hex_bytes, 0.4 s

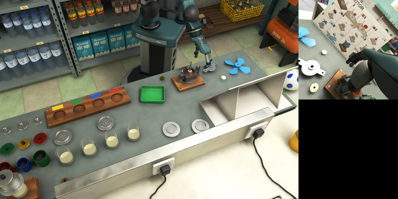R 264 866 932, 1 100 0, 50 0 -87, 71, tips 15 3 124, 24 90 125, 6 90 125. Base. Camera 1784, 0 79 62, 100 0 0

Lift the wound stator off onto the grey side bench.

4F985584A7FE7F197E420800800800800800800800800800800800800
